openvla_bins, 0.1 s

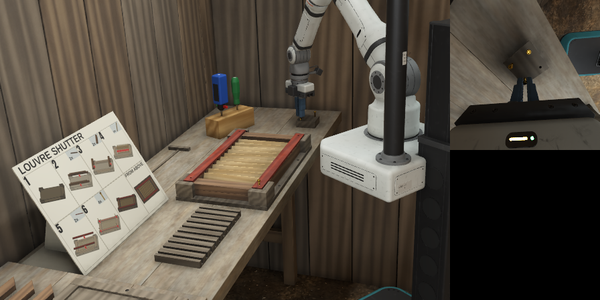R 281 -137 2272, 7 93 36, 56 26 -78, 8. Base. Camera 769, -7 -93 -36

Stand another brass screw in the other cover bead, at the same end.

124 120 121 128 126 127 0 128 128 128
